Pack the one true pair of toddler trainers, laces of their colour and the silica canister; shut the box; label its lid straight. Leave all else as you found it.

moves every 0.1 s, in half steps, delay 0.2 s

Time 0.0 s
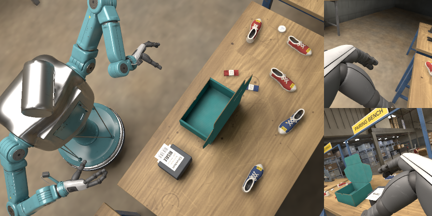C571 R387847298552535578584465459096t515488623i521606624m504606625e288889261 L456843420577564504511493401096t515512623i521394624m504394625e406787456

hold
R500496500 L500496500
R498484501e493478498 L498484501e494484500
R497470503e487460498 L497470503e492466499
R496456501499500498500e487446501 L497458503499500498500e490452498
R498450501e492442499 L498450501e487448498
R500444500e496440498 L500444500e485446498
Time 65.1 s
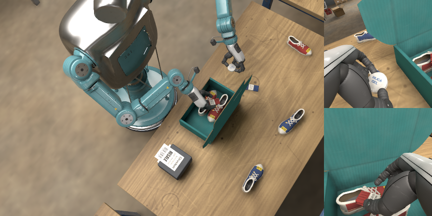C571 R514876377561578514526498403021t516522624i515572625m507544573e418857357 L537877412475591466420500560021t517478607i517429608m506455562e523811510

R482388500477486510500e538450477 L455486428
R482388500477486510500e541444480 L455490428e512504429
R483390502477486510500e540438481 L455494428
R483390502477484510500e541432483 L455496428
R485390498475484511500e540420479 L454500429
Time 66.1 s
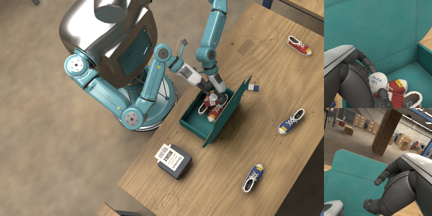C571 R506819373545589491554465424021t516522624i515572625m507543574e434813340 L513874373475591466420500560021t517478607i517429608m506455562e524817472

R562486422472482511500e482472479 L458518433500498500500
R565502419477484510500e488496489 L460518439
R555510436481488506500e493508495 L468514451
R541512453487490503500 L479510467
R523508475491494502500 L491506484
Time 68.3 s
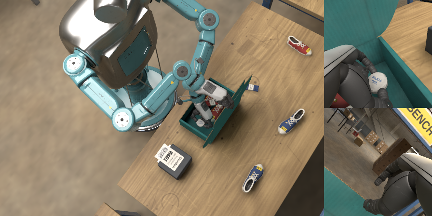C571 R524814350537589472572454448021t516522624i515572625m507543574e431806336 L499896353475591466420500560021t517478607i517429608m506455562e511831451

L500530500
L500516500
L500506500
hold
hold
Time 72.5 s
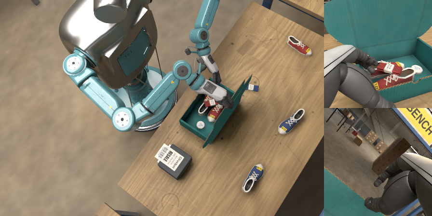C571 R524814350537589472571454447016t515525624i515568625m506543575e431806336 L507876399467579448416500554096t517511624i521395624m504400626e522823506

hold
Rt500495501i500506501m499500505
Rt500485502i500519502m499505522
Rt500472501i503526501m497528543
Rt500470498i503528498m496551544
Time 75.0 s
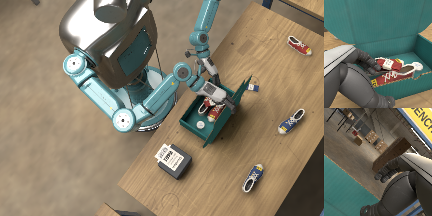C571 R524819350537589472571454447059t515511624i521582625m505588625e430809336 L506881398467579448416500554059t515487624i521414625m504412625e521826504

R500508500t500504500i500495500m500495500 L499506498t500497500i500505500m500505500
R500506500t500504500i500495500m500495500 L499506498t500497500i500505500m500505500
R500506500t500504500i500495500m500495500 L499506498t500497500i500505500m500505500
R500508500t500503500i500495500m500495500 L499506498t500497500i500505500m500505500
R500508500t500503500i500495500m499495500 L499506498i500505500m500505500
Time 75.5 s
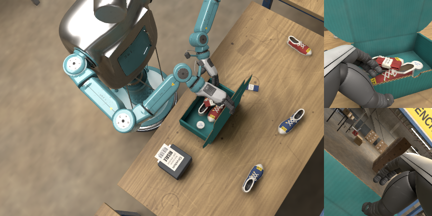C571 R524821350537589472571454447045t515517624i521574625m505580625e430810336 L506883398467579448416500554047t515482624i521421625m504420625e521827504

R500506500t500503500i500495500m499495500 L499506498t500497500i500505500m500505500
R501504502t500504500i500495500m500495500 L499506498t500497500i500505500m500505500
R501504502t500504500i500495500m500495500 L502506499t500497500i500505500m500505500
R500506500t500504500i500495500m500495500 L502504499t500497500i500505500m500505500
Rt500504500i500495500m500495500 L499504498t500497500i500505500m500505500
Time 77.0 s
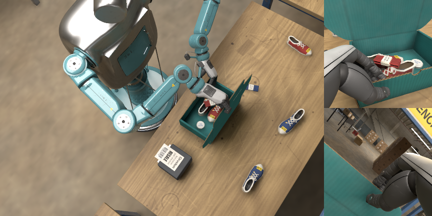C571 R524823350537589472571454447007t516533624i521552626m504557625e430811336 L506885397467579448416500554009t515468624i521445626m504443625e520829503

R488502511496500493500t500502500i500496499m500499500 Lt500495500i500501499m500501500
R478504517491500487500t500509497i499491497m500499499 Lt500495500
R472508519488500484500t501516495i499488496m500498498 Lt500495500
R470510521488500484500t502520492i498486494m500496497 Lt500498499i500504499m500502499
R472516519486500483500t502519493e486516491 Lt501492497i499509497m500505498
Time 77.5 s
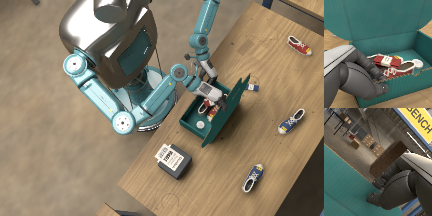C571 R520823353544584468567445450002t515534624i521550626m504553624e428814334 L506885397467579448416500554001t515462625i521446626m504445626e520829503

R472520519484500482500 Lt502486494i499513495m500507497
R472526519483500480500i501486494m501497499 Lt502483494i499513495m500507497
R469536519482500476500 Li499513495
R470548518480502475500
R472558517479502473500 Li498513494
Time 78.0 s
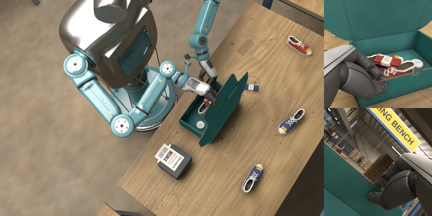C571 R513826359559568457555427459000t514537623i517550625m505551624e424820333 L506885397467579448416500554000t515461624i522449626m504447625e520829503

R479564513478500472500e487544509
R485566508478500472500e489542512
R493562504478502472500e495542515
R499562498478502472500e499542520
R506560495478500472500
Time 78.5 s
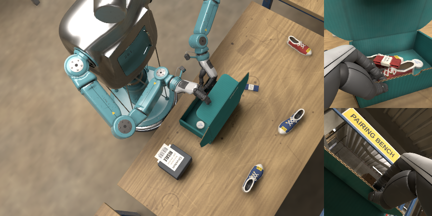C571 R508838362574540446532409475000t515537624i517550625m505551624e422831336 L506885397467579448416500554000t515461624i521449625m504447625e520829503

R511560491476500473500
R517564486476500473500
R521560482482500479500
R511526491499500498500
R496490501514502519500e494482481
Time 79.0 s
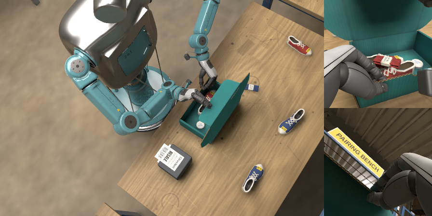C571 R511849360580506441504400497006t515534624i517553626m505556625e423841343 L506885397467579448416500554000t515461624i521449625m504447625e520829503

R490468504522502531500t501519493i503481492m500490496
R493458501525500534500
R500452497525500534500
R505454496523500533500
R506462495519500528500t500516495i500484494m500495498e503464482
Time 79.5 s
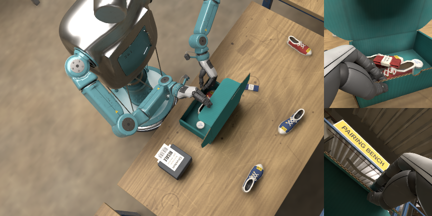C571 R509841361576532443525405481000t516536624i519551626m504552624e421834337 L506885397467579448416500554000t515461624i521449625m504447625e520829503

R506470498514500519500e505468488
R504484499506500510500
hold
R500500500
hold
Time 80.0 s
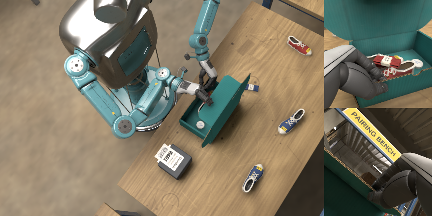C571 R510835361570548447539412471000t515537624i519551626m504551624e422829335 L506885397467579448416500554000t515461624i521449625m504447625e520829503

Rt500512496i500487495m500497498 Lt501487495i499509496m500504498
Rt500504499i500496499m500499499 Lt500496499i500503499m500501500
R500500500t500499500i500501500m500501500 Lt500501500i500499500m500499500
Rt500499500i501501500m500501500 L501500502t500501500i500499500m500499500
Rt500498499i500503500m500502500 Lt500502500i500498500m500498500
Ri500507501m500503500 L500500500t500502500i500498500m500497500
Rt500495500i499510501m500507501 Lt500505500i500493500m500493500
Rt500488500i500520498m500512501 Lt500510500i500487500m500489500
Rt500486501i502524497m500515501 Lt500514500i500484500m500486500
Rt500491500i502517497 Lt500509500
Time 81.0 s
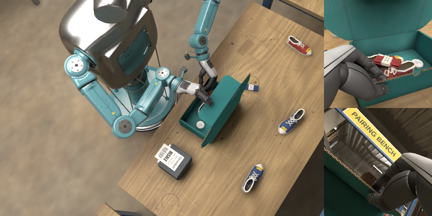C571 R510835361570548447539412471010t515532624i518555627m504557625e422829334 L506885397467579448416500554009t515467624i522443625m504441625e520829503

Rt500498500i502506499m500507500
Rt500501500i501498501
hold
hold
hold
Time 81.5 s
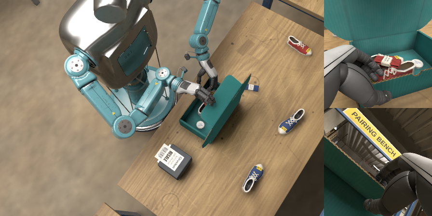C571 R510835361570548447539412471035t515522624i521573625m504571625e422829334 L506885397467579448416500554033t515477624i522429625m504429626e520829503

hold
R497498503 L501496502
R481490514501500502500 L505476506
R466480522504500502500 L511454512
R471464504515502505500 L530438522496498501500e506454534
R486450478528506508500 L549432529494494502500e502446548
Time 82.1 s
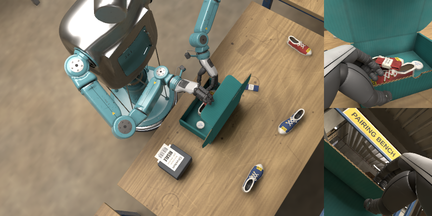C571 R506833363570549448539413470035t515522624i521572625m504572625e422829334 L507880398467579448416500554033t515477624i522429625m504429626e521826505

R495446461535506509500 L566432536491492505500e493448556
R497452457536504511500 L574434539488492505500e486452560
R494460457536500511500 L578436541488490505500
R490468461538496510500 L580436539488490505500
R486482459539492508500 L581438535488490505500
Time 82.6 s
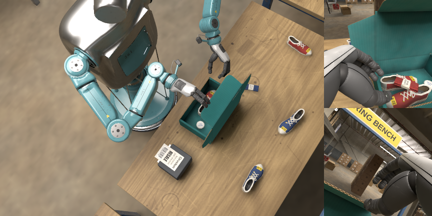C571 R503822355563569464545430445035t515522624i521572625m504572625e418823329 L524862407468573440412501548033t515477624i522429625m504429626e519813520

R483494454538492507500e444492469 L584442530487488506500
R479506446538492504500e431498467 L591452516487488506500
R477516440538492501500e421508471 L596466501485486508500
R476528430539494495500e411516477 L592492475485486508500
R477536425539496493500 L580516454487488506500
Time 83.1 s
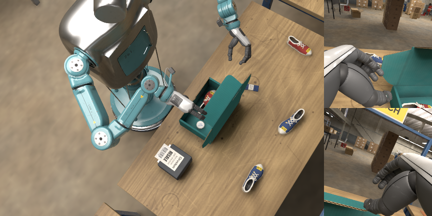C571 R499821343561579495553455428035t515522624i521572625m504572625e402822322 L547848413471563428407501538033t515477624i522429625m504429626e517806525

R475548423537498491500 L559528451490490504500
R478556423538498488500 L538526461493492504500
R483562429538496488500 L518516479
R490566434536494490500
R500574442537494491500
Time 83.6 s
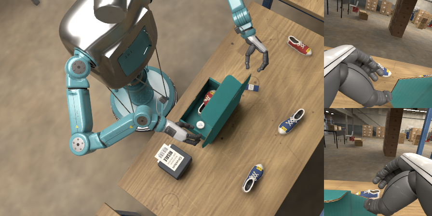C571 R493834325567570524553478418035t515522624i521572625m504572625e379827320 L561852403474556421405499531033t515477624i522429625m504429626e522810513

R506578449536494492500 L500502500
R511570461530494495500e500506503
R512552474521494497500
R507528486
R502508496503500500500
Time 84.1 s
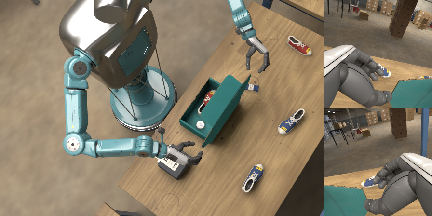C571 R495851313568556547557499418035t515522624i521572625m504572625e375830321 L561852403474556421405500531033t515477624i522429625m504429626e522810513

R500500500
hold
R503502503t500502500i500498500m500497500 L499502498t500496500i500503500m500503500
R512506511500498500500t500505500i500496500m500495500 L489506488t500494500i500505500m500506500
R523512520500496500500 L480512477i500505500
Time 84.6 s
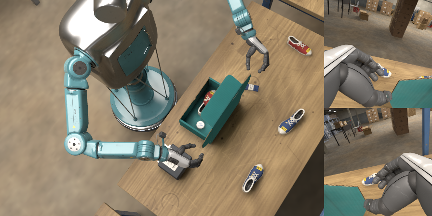C571 R495852313568556547557500418034t515523624i521571625m504571625e376830321 L561852402474556421405500531032t515477624i522430625m504430626e522811513

R527512524t500504500i500496500m500495500 L478512472t500495500i500505500m500506500
R522512526t500504500i500496500m500495500 L480512475t500495500i500505500m500506500
R520510525t500504500i500496500m500495500 L482510476i500505500m500506500
R516510521t500504500i500496500m500495500 L484508479t500495500i500506500m500506500
R509506513t500504500i500496500m500495500 L491504487t500495500i500506500m500506500
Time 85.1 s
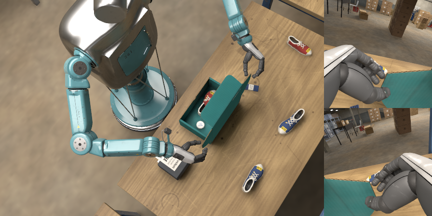C571 R501855319567556549558500419020t515529624i521565625m504563625e381834322 L556855396474556421405500531015t515469625i522438626m504439626e522817509

Rt500504500i500496500m500495500 Lt500495500i500506500m500506500
Rt500504500i500496500m500495500 Lt500495500i500506500m500501500
Rt500504500i500496500m500495500 Lt500495500i500506500m500499499
Rt499504500i500496500m500495500 Lt500499500i499503500m500503499
R498500501t499504500i500496500m500499500 L498502501502498499500t501492497i499505497m501507498
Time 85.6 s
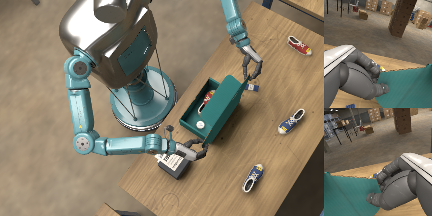C571 R502856321567556548558500419008t516535624i521559625m504556626e382835323 L555856394474556421405500531002t515462625i522446626m504443626e522818508

R494502508498506501500t500499500i500495500 L490502504502492499500t502484493i499510494m501510496
R486502517498516501500t500499500i500495500 L481504509500484500500t503477490i499513493m501510495
R480502526500524500500i500495500 L471502512500476500500e488530513
R479502531500530500500t501510497i500496498m501495498 L464502510500470500500
R481502536500532500500t502519494i499492496m501492497 L460500506500466500500i498512495m500510495
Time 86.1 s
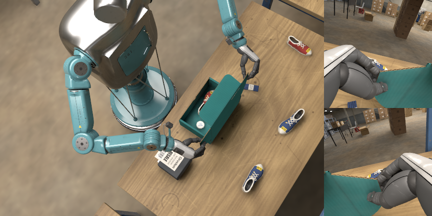C571 R499856324572556541550500413004t515536625i521552626m504556626e380839325 L552856396483557419402500520000t515460624i522449624m504445626e520822511

R483500539500534500500t503524490i499489493m501490495e508542527 L457500503498466501500m500511495
R490500543502532499500t503520492i499488494m500489495 L455500494498468501500
R498500547502532499500i499486493m500488494 L454502487500468500500
R505502549500532500500 L454504481500470500500
R508502549500532500500 L456504477498468501500i500515493m501506497
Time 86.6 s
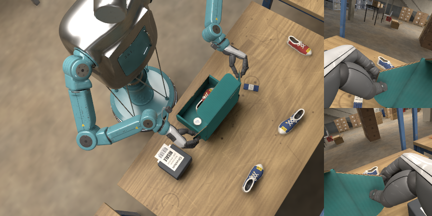C571 R495856332581556518521500402000t514541623i521553625m503556626e383851333 L543856397509556418401501489000t516460624i520447625m503448625e518832506

R512502548500532500500 L458502473500468503500e495534419
R515504545502530499500 L461502470501470502500t499478491i498514494m501503499e493530413
R513510545502524496500 L458508473496478498500
R504516541501520492500i500484493m501494497e529524539 L460516482490484495500t495478490e473544454
R492526536498510486500 L460526497486492493500i498516493e465552491
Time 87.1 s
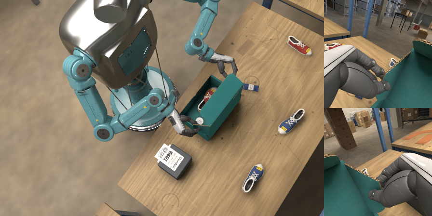C571 R497857341584554494493500400000t516540624i520553625m503551624e396860345 L534857393533555423408500461000t519461624i521446625m504449624e516841488

R482536531497502481500t502521491i500486494m501495498 L461536507483500493500e460556519
R478546530498496480500 L462544512481506493500e457554535
R481550527500494479500 L465550512479506492500i502517493m501507497e452552539
R483556523498494480500 L471554509481506493500e449548539
R486560520500496482500 L474556507481506493500e449544536
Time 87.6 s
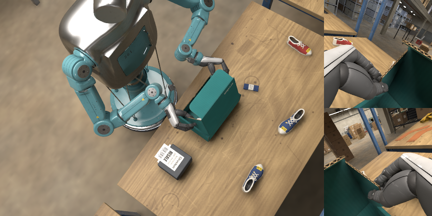C571 R491863347592538487486499401000t515540624i519553625m504553625e388866351 L527863396542538418411501455000t515461624i517446625m504446626e506855491

R489570521501496483500 L473566505483506496500t502478490i502516493m500509495e448540532
R486578520502494487500e458518528 L471574507486508496500e448536532
R486566515502490493500e459514523 L479564510493510498500e462522533
R488550508502488499500e464506510 L495536512496510498500t498486494i498512495m500504498e482508531
R491530502 L504514507497508500500e496498520
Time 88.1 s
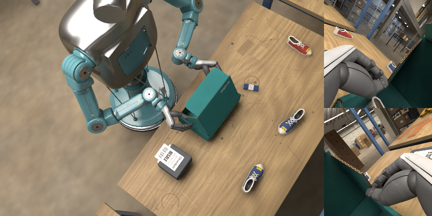C571 R488873350597520488487499401000t521543623i519556626m504550624e378870356 L522875399541522412409500458000t517453621i523448625m505453622e493864499

Rm500498499 Lt501487494i497514494m500501500
R500502500501498502500 Lt501486494m500502499
Ri501484493 Li498516493
hold
Lt500489495i498514494m500501500
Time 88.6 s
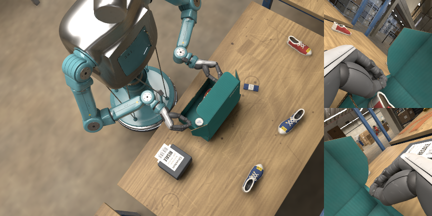C571 R487877351597521491491500400000t518547622i520555625m504547622e375870356 L522877400538521410408500461000t517453621i522446626m505453622e493864502

Rt500514493 Lt499497498i497508497m500499501
Rt499508497i498489496m500501501 Lt498505501i497502499m500497502
Rt498499500i498495498m500504502 L502500499t498505501
Rt497494501i499498499m500505502 Lt498504501
hold
Ri500498500 Li500502500
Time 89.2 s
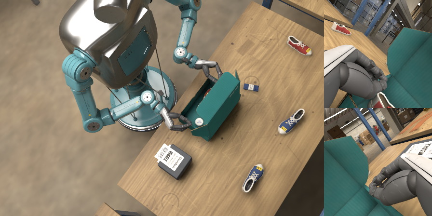C571 R487877351597521492491500400000t518545622i521555626m504549623e375870356 L522877399538521410408500461000t516457622i521447625m505451624e493864502

Rt499503499i500496499m500499500
R493486501498498501500t500502499i500498499m500501500e491502505 L505486506503500500500t500502500i501500500m499497501e498498510
R481462503500496503500t500493501i500507500m500508501e477502507 L516462515506504500500t500509501i500492500m499490501e497494527
R459444504499492508500t500483502i501515501m500514501 L536452535510510502500t500516501i500484501m500483501e503480556
R430442508499486517500t500481502i500518501m500514500 L560458559517516504500t500517501i500482500m500487499e514456586
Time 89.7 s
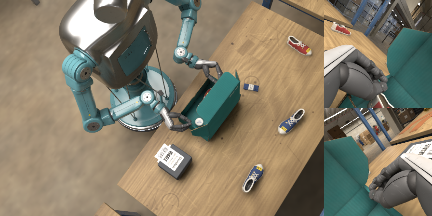C571 R486875351597522492492500400000t515542622i522553625m504552624e373870357 L523875400538522410408500461000t515460623i522447626m504449625e493863504

R434446494497478524500t500487501i499512500m500513500 L575462570522522504500t500511501i499488500m500488500e527432598
R465448467498474528500 L578460568524526506500
R506450437498474528500 L565454541525526507500
R538454419497476527500 L544446504527526506500
R548462421498482523500 L519448476524524506500
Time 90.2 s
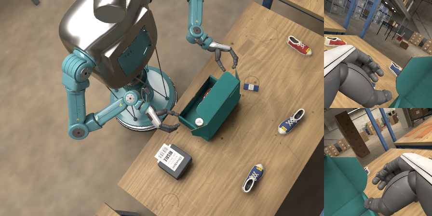C571 R473861348591540508509499400033t515523624i521571625m504571625e362855339 L539864415520539410402502479033t515478624i521429626m504430625e502844525

R541472438499486517500 L500458463518518505500
R527482461501490510500 L494474468511510504500
R511492482 L493488483
L498498494
hold
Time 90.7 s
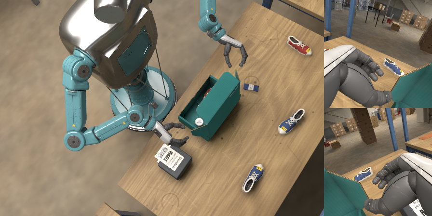C571 R483854332582553520523500403034t515522624i521571625m504571625e368844329 L541854409504554416400500495034t515478625i521429626m504429625e510836521

hold
hold
R513504502t500503500i500498500m500498500e514502498 L501504489t500496500i500505500m500503500
R524508506t500506500i500496500m500495500e525508502 L504508478t500494500i500507500m500505500
R531510508 L505510472t500494500i500507500
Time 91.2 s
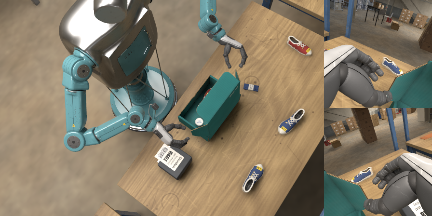C571 R483854332582553520523500403034t515522624i521571625m504571625e369844329 L541854409505554416400500495034t515478625i521429626m504429625e510837520

R529510506t500505500i500496500m500495500 L502508472t500495500i500507500m500505500
R527508506t500504500i500496500m500495500 L502508475t500495500i500507500m500505500
R524508506t500504500i500496500m500495500 L503506476t500495500i500507499m500505500
R522506504t500504500i500496500m500495500 L503506479t500495500i500507499m500505500
R520506504t500504500i500496500m500495500 L503506482t500495500i500506500m500505500
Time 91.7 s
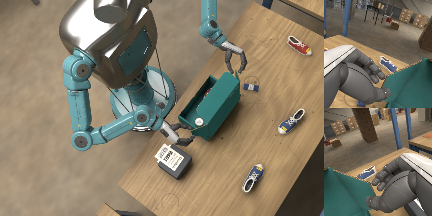C571 R490856334582553520523500403020t515530624i521565625m504564625e377848330 L542856402504554416400500495016t515469625i521440626m504437625e511841512

R511504504t500504500i500496500m500495500 L502504487t500495500i500505500m500505500
Rt500504500i500496500m500495500 Lt500495500i500505500m500505500
Rt500504500i500495500m500495500 Lt500495500m500505500
Rt500504500i500495500m500495500 Lt500499500i500501500m500505500
Rt499504500i500495500m500499500 Lt500494498i500505498m500501499
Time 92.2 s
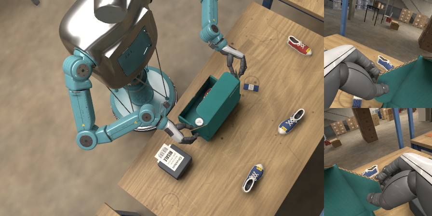C571 R493857335582553520523500403007t516535624i521559625m504556625e380849331 L543857399505554416400500495002t515463625i521447626m504445625e511843510

Rt499504500i500495500 L497500500500498500500t501486495i499511496m500502498
R499502508500508500500t500501500i500498500m500498500 L490502498500492500500t502477490i499516493m501505496
R499502520500518500500t501509497i500495498m500494498 L483502496500486500500t503476490i498517492m501506497e496516480
R501502531500526500500t502517493i499490495m500492496 L476500491500478500500t502477490i497517492e492526464
R503502537500530500500t503523489i499486493m500491495 L470500487499474498500e486536448
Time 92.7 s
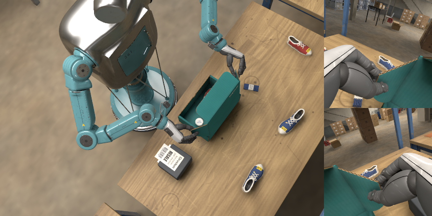C571 R493857336583553516519500402001t515538625i521554626m504554626e382851333 L542857399508554416400500490000t516461624i525449626m504447624e510845508

R507502539500534500500t503522490m501492496 L466500482499470498500m500504498e483542435
R511502540500534500500i499485493 L466502479500470500500i499518492
R517500538500534500500t502522491 L470502475500470500500
R520500538500530500500e572516552 L473502473500472500500
R522500534500524500500e561506542 L478502474500478500500
